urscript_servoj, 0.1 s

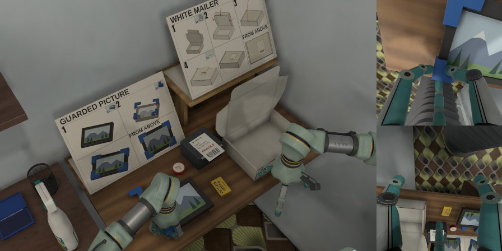R joints 99 27 -84 102 -122 121 125, 473 -95 1042, 0 0 -100, 0 100 0, 142, tips 0 -82 147, 71 41 147, -71 41 147. L joints 77 48 -76 105 -137 118 -9, 487 261 914, 0 0 -100, 91 -42 0, 24, tips 0 19 146, 17 -10 147, -18 -11 146. Torso joints 357. Base. Camera -89 325 2056, 65 -15 -75, -23 -97 0
servoj([1.7262, 0.4697, -1.4676, 1.7831, -2.1263, 2.1160, 2.1774]) # right
rq_move(0) # right
set_thumb([0.000, -0.082, 0.147]) # right
set_index([0.071, 0.041, 0.147]) # right
set_middle([-0.071, 0.041, 0.147]) # right
servoj([1.3421, 0.8460, -1.3320, 1.8271, -2.3902, 2.0511, -0.1648]) # left
rq_move(212) # left
set_thumb([0.000, 0.019, 0.146]) # left
set_index([0.017, -0.010, 0.147]) # left
set_middle([-0.018, -0.011, 0.146]) # left
set_torso([0.357])
set_base([0.000, 0.000, 0.0000])

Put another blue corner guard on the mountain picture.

servoj([1.7265, 0.4700, -1.4672, 1.7846, -2.1262, 2.1163, 2.1783]) # right
servoj([1.3412, 0.8424, -1.3338, 1.8218, -2.3915, 2.0487, -0.1662]) # left
rq_move(238) # left
set_thumb([0.000, 0.009, 0.141]) # left
set_index([0.002, 0.001, 0.138]) # left
set_middle([-0.005, -0.002, 0.139]) # left
set_base([0.000, 0.000, -0.0002])
